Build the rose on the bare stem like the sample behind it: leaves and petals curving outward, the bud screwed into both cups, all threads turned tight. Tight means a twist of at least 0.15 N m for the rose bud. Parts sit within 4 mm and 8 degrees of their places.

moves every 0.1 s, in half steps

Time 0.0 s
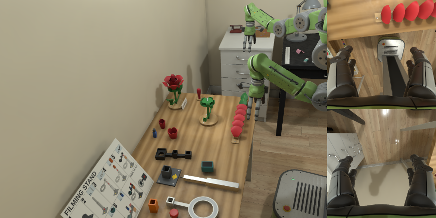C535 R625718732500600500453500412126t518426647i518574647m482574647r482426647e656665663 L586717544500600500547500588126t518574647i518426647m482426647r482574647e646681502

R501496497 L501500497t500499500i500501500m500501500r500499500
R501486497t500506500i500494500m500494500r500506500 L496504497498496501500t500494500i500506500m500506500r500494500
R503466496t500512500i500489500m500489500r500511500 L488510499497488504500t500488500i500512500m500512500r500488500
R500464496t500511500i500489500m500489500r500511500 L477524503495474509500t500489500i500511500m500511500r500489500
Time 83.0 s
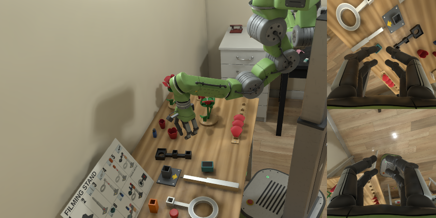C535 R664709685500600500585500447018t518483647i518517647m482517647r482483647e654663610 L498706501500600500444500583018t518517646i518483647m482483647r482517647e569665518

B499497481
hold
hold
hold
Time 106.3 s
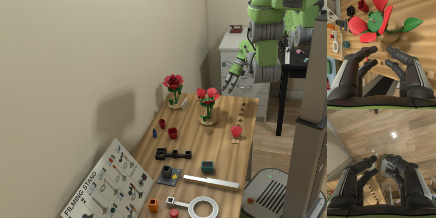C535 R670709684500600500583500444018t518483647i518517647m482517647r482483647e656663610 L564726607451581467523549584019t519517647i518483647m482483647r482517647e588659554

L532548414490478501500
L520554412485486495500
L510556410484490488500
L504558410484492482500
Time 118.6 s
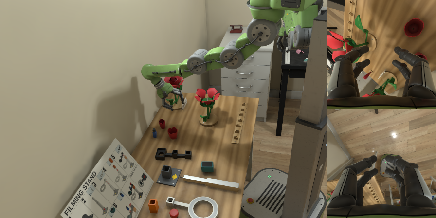C535 R669709684501600500583499444018t518483647i518517647m482517647r482483647e656663610 L486730592546589500412545488057t518536647i518464647m482464646r482536646e523650557

L463574444504504540500
L473578438503508548500
L482574438502508550500
L486568446502506547500
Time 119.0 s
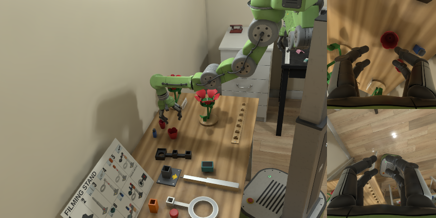C535 R670709683500600500583500444018t518483647i518517647m482517647r482483647e656663609 L479746579516599500401516494057t519536647i518463647m482464646r482536646e536667548

L489552458501504537500
L494536473500504524500
L497518484499502514500
hold
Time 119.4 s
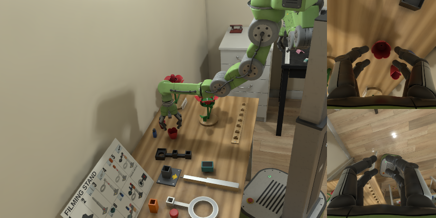C535 R669709684501600500583500444018t518483647i518517647m482517647r482483647e656663610 L477753574500600500400500496057t519536647i518463647m482463646r482536646e546675542

hold
L503498500501500501500
hold
hold
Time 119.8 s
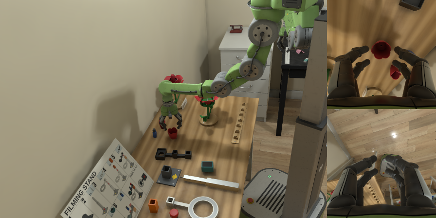C535 R670709684500600500583500444018t518483647i518517647m482517647r482483647e656663610 L478752574500600500400500496057t518536647i518463647m482463646r482536646e547676542

L501506499
L503516500
L501526501
L501532501500502500500
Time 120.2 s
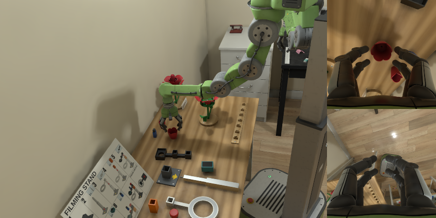C535 R669709684500600500583500444018t518483647i518517647m482517647r482483647e656663610 L478757575500600500400500496057t519536647i518463647m482463646r482536646e546676543

L501536499
L501534499500500500500t500497500i500503500m500503500r500497500
L501526499t500492500i500509500m500508500r500492500
L501516499t500488500i500512500m500512500r500488500
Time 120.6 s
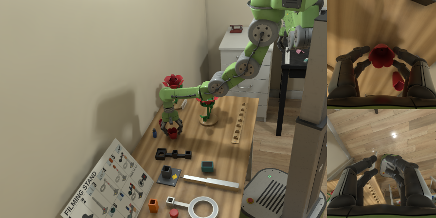C535 R669709684500600500583500444018t518483647i518517647m482517647r482483647e656663610 L478763575501600500400501497047t519531647i518468647m482468646r482532646e544675544

L501506499t500496500i500504500m500504500r500496500
Lt500496499i500506498m500506499r500494499
Lt500494498i500510497m500511498r500491498
Lt500491498i500513497m500513497r500487497
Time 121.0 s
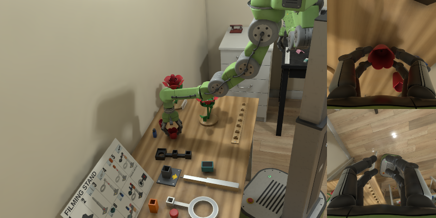C535 R670709684500600500583500444018t518483647i518517647m482517647r482483647e656663610 L478764575500600500400500497039t519527646i518473646m482473646r482528646e544676544

Lt500492498
Li500511497
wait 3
L501490499
L501480499
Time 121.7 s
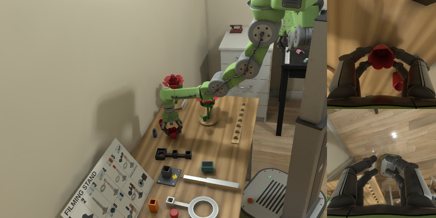C535 R669709684501600500583500444018t518483647i518517647m482517647r482483647e656663610 L478763575500600500400500497038t519527646i518473646m482473646r482527646e544676544

L501464499
L501452499
L504438502500502500500
L510432505500504500500
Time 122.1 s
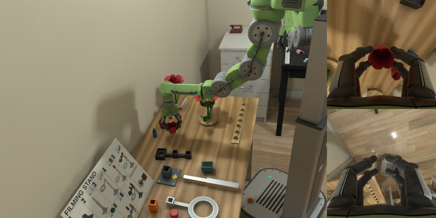C535 R669709684501600500583500444018t518483647i518517647m482517647r482483647e656663610 L478752575500600500400500498038t519527646i518473646m482473646r482527646e547676542

L523424514499512501500
L536418524497518503500
L547416531497522503500
L551414532497526503500
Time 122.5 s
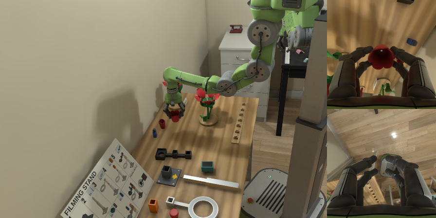C535 R669709684501600500583499444018t518483647i518517647m482517647r482483647e656663610 L486735580496600499401497511038t519527646i518473646m482473646r482527646e554675542

L554414535497526503500
L556416535497526503500
L561420534497526503500
L563424534496526504500
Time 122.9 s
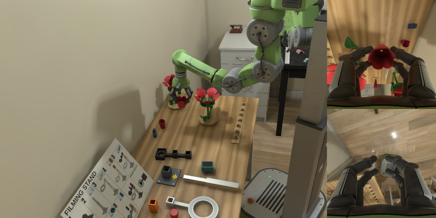C535 R670709684501600500583499444018t518483647i518517647m482517647r482483647e656663610 L498718588492600498405493529038t519527646i518473646m482473646r482527646e561672542

L572430535497526506500
L580440535498524504500
L587456537500522500500
L590474540500520494500
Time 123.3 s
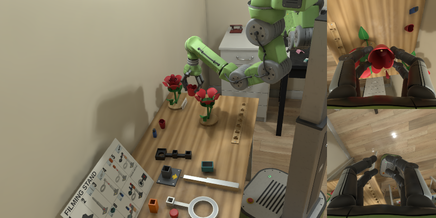C535 R670709684501600500583500444018t518483647i518517647m482517647r482483647e656663610 L515706595489599499411490545038t519527646i518473646m482473646r482527646e569669541

L591500541501516489500
L587522540499512484500
L569536532499510484500
L547542522501506489500
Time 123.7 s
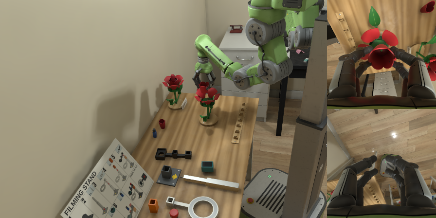C535 R670709684500600500583500444018t518483647i518517647m482517647r482483647e656663610 L531711603498600499415499552038t519527646i518473646m482473646r482527646e573670542

L526544511502502493500
L510542502i500510498
L502532496
L499520496
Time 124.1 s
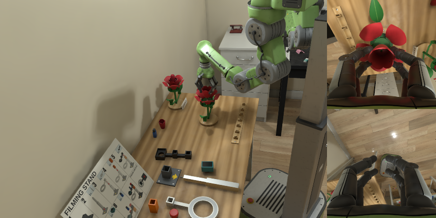C535 R670709684500600500583500444018t518483647i518517647m482517647r482483647e656663610 L533719604500600500415500552038t519527646i518473646m482473646r482527646e574674541

L500508497
hold
hold
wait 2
L500504497501500499500
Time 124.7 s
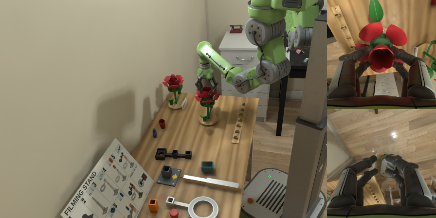C535 R670709684500600500583500444018t518483647i518517647m482517647r482483647e656663610 L533720604500600500415500552038t519527646i518473646m482473646r482527646e574674541

L500510497
L500516497503500500500
L500520497
L501520499
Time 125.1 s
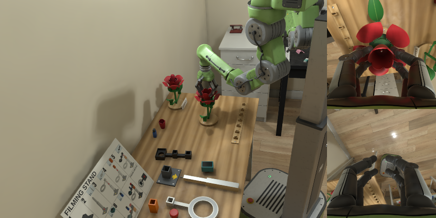C535 R670709684500600500583500444018t518483647i518517647m482517647r482483647e656663610 L533724604500600501415500552038t519527646i518473646m482473646r482527646e574676540

L501520499
L500516497
L500512497
hold
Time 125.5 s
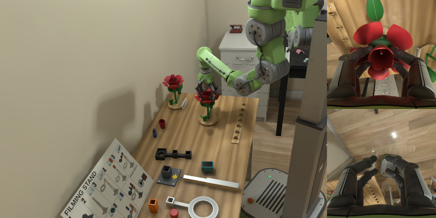C535 R670709684500600500583500444018t518483647i518517647m482517647r482483647e656663610 L533727604500600501415499552038t519527646i518473646m482473646r482527646e575677540

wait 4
Lt500496499i500505499m500506498r500494498
Lt500501500i500501500m500501500r500499500
Li500499500m500499500r500501500
Lt500501500i500498500m500498500r500501500
Lt500502500i500498500m500498500r500502500
Lt500503500i500497500m500497500r500503500
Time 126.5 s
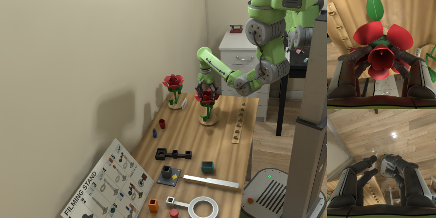C535 R670709684500600500583500444018t518483647i518517647m482517647r482483647e656663610 L533727604500600501415500552043t519529646i518471646m482470646r482530646e575678540

Lt500507500i500493500m500493500r500507500
hold
Li500495500
hold
L500500497
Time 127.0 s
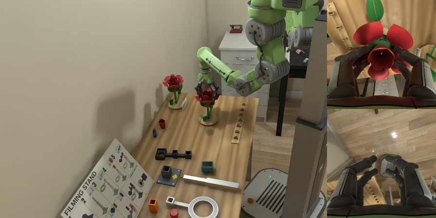C535 R670709684500600500583500444018t518483647i518517647m482517647r482483647e656663610 L533727604500600501415500552056t519536646i518464646m482464646r482536646e575678540

hold
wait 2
L501492499
L501482499
L500466497
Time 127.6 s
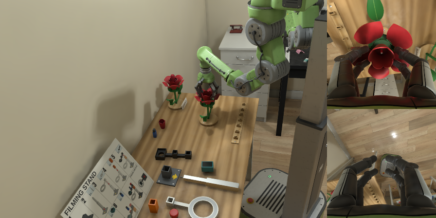C535 R670709684500600500583500444018t518483647i518517647m482517647r482483647e656663610 L533725604500600501415500552056t519536646i518464646m482464646r482536646e575677540

L500450497
L497440497
L490440498499502499500
L460458498499506499500t500496500i500506500m500506500r500494500
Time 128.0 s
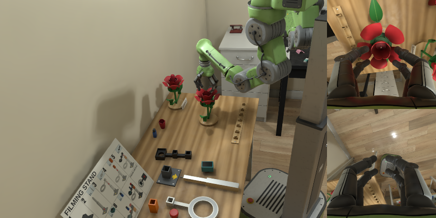C535 R670709684500600500583500444018t518483647i518517647m482517647r482483647e656663610 L532714604500600501415499553056t519536646i518464646m482464646r482536646e573672542

L429480497500510500500t500499500i500501500m500501500r500499500
L407498496500512500500
L397508496500514500500
L393510495499516501500
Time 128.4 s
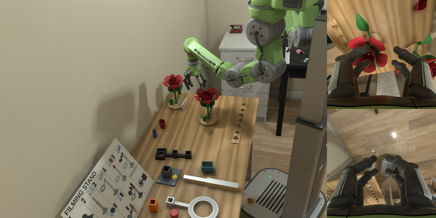C535 R670709684500600500583500444018t518483647i518517647m482517647r482483647e656663610 L515713604501600501420501560054t519535646i518465646m482465646r482535646e564668548

L393510495500514503500
L394510493500514503500
L394512493501514501500
L393512495503514503500
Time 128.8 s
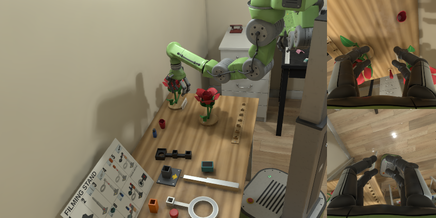C535 R670709684500600500583500444018t518483647i518517647m482517647r482483647e656663610 L492715603502600499427502568054t519535646i518465646m482465646r482535646e549664554

L394510496503514503500
L402510497501514504500
L414508497501512504500
L438506497500508503500
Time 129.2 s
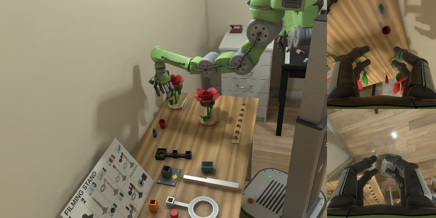C535 R669709684500600500583500444018t518483647i518517647m482517647r482483647e656663610 L471718603502600499434501575054t519535646i518465646m482465646r482535646e534655559

L460502498500506503500
L485502498
L496498498
hold
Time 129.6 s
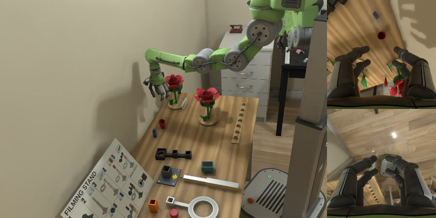C535 R669709684500600500583500444018t518483647i518517647m482517647r482483647e656663609 L466718603501600499436501577054t519535646i518465646m482465646r482535646e530652561

L501498499501500501500
hold
hold
R501508499 L501508499
